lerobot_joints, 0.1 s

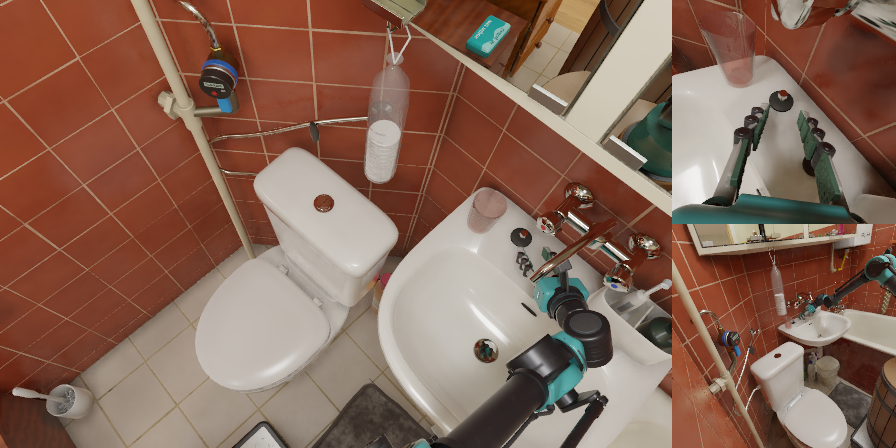R joints 9 50 126 51 63 -69, 1099 -4 851, 55 61 -57, 74 -67 -1, 44. Camera 524 -7 1838, 28 32 -90, 74 -67 -1
{"j1.pos": 9.1, "j2.pos": 49.6, "j3.pos": 126.1, "j4.pos": 50.6, "j5.pos": 63.4, "j6.pos": -69.3, "grip.pos": 38}

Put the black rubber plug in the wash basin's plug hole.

{"j1.pos": 8.7, "j2.pos": 49.8, "j3.pos": 126.0, "j4.pos": 50.4, "j5.pos": 63.0, "j6.pos": -69.2, "grip.pos": 38}
